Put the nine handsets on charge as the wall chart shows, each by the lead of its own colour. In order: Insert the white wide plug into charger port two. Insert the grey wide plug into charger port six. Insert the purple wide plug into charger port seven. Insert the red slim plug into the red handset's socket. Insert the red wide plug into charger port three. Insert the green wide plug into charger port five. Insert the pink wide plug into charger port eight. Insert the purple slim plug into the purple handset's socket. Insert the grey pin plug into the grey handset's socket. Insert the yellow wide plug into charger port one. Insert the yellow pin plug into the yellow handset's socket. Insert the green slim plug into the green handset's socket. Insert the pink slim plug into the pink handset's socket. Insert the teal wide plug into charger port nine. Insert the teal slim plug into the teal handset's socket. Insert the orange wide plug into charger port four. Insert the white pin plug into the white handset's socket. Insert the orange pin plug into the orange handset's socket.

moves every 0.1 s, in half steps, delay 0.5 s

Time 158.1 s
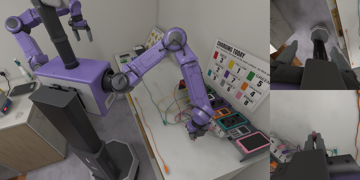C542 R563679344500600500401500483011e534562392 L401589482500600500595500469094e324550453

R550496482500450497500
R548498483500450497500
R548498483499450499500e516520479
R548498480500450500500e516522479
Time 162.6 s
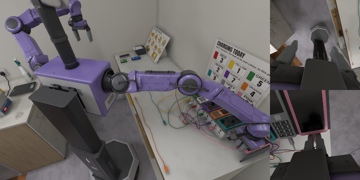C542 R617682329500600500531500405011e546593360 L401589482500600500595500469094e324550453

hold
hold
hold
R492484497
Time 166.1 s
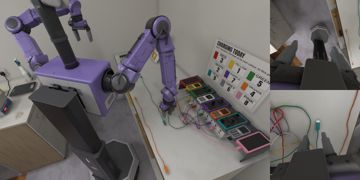C542 R535689388500600500408500461036e520553406 L401589482500600500595500469094e324550453

hold
hold
R501514499500498500489
R500528497
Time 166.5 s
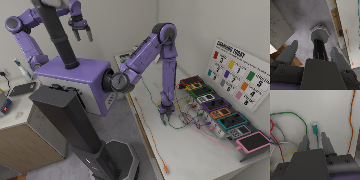C542 R533696388500600500403500474036e526559407 L401589483500600500595500469094e324550453

R499546496500496500500
R499554496
R499550496
R500538497
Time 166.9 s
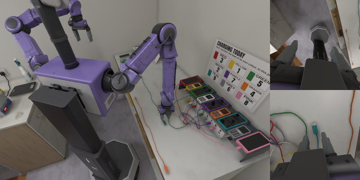C542 R533696388500600500403500475036e526559407 L401589482500600500595500469094e324550453

hold
R500508500
hold
hold
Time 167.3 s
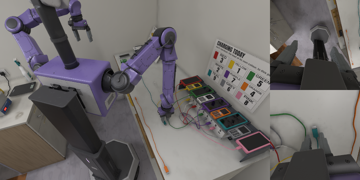C542 R533702387500600500404500473025e528567412 L401589482500600500595500469094e324550453

R500500500
R500500500500500500475
hold
hold
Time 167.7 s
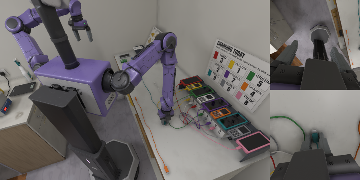C542 R533707387500600500404500473025e529572414 L401589482500600500595500469094e324550453

hold
hold
hold
R500478500
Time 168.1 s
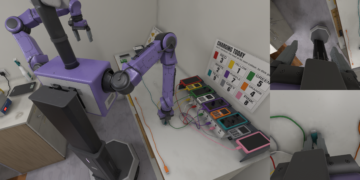C542 R533707387500600500404500473015e529573414 L401589482500600500595500469094e324550453

R503454500500498500500
R507426501500488500500
R510412501500476500500
R514404500500464500500
R520404497500456500500
R533406487500452500500
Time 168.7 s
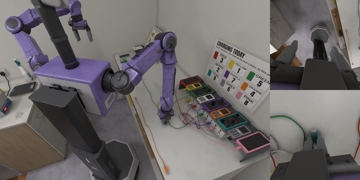C542 R533705387500600500404500473015e529572414 L401589483500600500595500469094e324550453

R544412479499450501500
R561428465499450501500
R576448455497450500500
R589472448497450500500e525516494
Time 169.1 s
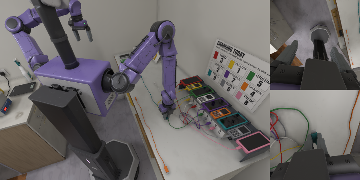C542 R535691387500600500409500459015e524557406 L401589482500600500595500469094e324550453

R598488445499448501500e545526486
R599496446500448500500e554532477
R600498448500450500500
R599500452499450499500
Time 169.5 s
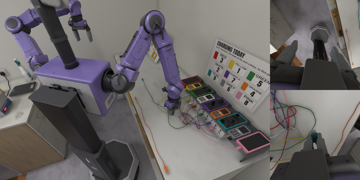C542 R543677384500600501424501435015e512548408 L401589483500600500595500469094e324550453

R599500452499450499500
R600500451499450499500
R600500451500450497500
R602500452500450497500
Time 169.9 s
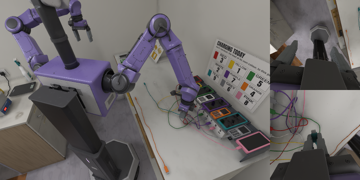C542 R559674375499600500446500416015e518551405 L401589482500600500595500469094e324550453

R600502453501450499500
R598514456500450500500e551556452
R591532461499450499500
R574558472499450499500
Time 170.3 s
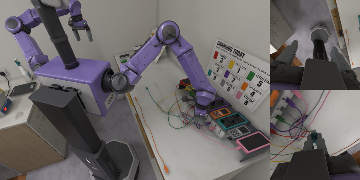C542 R575674367499600500473500404015e528557399 L401589483500600500595500469094e324550453

R555580485500452497500
R535592496500464497500
R523592503500476497500
R514576506
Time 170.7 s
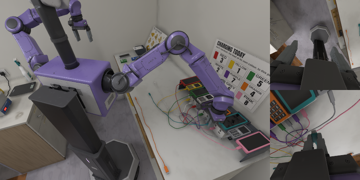C542 R592675359499600500502500400015e536564390 L401589482500600500595500469094e324550453

R508558506
R504534504
hold
hold
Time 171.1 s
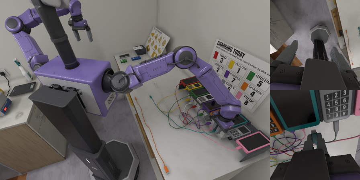C542 R601688356499600500528500404015e543576383 L401589482500600500595500469094e324550453

hold
R503500503
R508502506
R514502506
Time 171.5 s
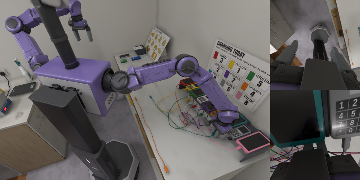C542 R603698356500600500531500405015e546585379 L401589482500600500595500469094e324550453

R516502504
R517500506
R518500507
R521500507
R525500509
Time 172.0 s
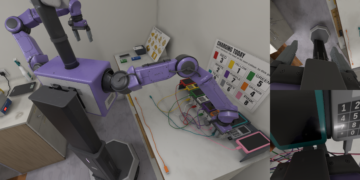C542 R604698357500600500531500405015e546585379 L401589482500600500595500469094e324550453

hold
hold
R511500503
R499500499
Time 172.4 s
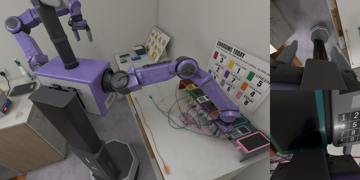C542 R605698358499600500530500405015e547588379 L401589482500600500595500469094e324550453

hold
hold
hold
R497498500
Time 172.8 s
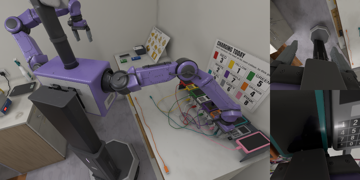C542 R607698358499600499531500405015e547590378 L401589482500600500595500469094e324550453

hold
hold
hold
R497498500500500500510
R497498500500500500509
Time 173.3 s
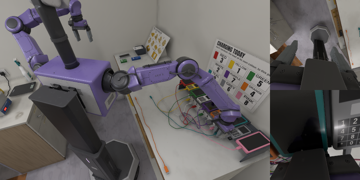C542 R607698358500600500530500405015e547588379 L401589482500600500595500469094e324550453

hold
R500500500
hold
hold
hold
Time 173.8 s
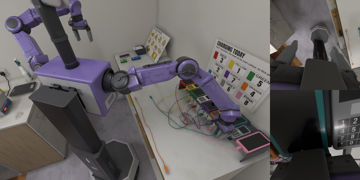C542 R607698358500600500530500405025e547588379 L401589482500600500595500469094e324550453

hold
R492480497
R482456496
R469422491500498500500
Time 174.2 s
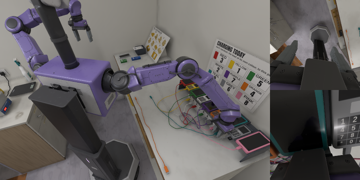C542 R607698358500600500530500405024e547588379 L401589482500600500595500469094e324550453

R453396490500498500512
R436390504501492501500e455394540
R422400527501486501500
R409434559500474503500
R405466586499466501500
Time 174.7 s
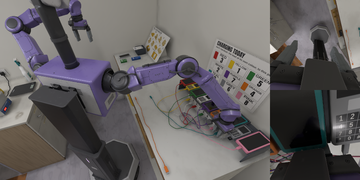C542 R606696358500600500530500405024e546585380 L401589482500600500595500469094e324550453

R402490603499458501500
R402498609499454501500
R401500610500450503500
R401500610500448503500e441460545
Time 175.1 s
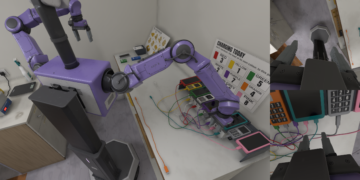C542 R597679358501600500534500406036e540568386 L401589482500600500595500469094e324550453

R401500610500448503500e439464544
R402500612501450501500e438468542
R402500612501450501500
R402500612500450500500
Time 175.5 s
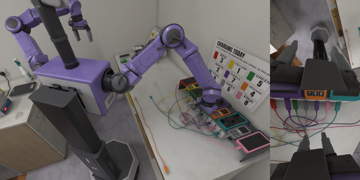C542 R581675374501600500554499416036e529556394 L401589483500600500595500469094e324550453

R402500609500448500500
R402500609500450500500
R402500609500450503500
R404500610500450503500
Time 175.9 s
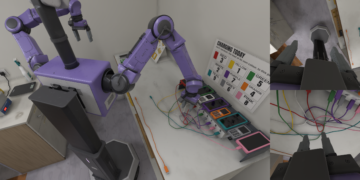C542 R565675393500600500576500435036e519549402 L401589482500600500595500469094e324550453

R404500610500448503500
R402502612501450501500e429502542
R402504609501450501500
R404510607501450501500
